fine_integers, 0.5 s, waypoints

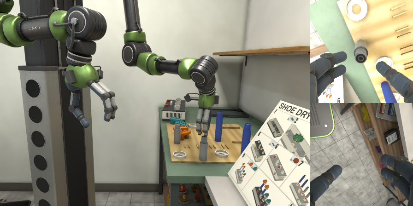R 199 -220 239, 37 0 -93, 93 0 37, 60, tips 0 -39 145, 12 38 146, -12 38 146. L 445 118 134, 0 0 -100, 14 99 0, 45, tips 0 32 145, 12 -30 147, -12 -31 147. Base. Camera 520 -685 396, -32 92 -21, 94 33 1
19923,-21959,23903,20142,20144,3877,5961,0,-3909,14507,1152,3761,14625,-1151,3761,14625,44502,11755,13422,2227,31327,1,4532,0,3168,14514,1151,-3047,14676,-1152,-3102,14652,0,0,0

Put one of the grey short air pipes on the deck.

19932,-21963,23900,20131,20138,3868,6003,0,-3957,14490,1151,3739,14640,-1151,3739,14640,44418,11820,9665,2226,31331,4,2869,0,2385,14514,1151,-2075,14672,-1152,-2130,14648,4,-13,-4
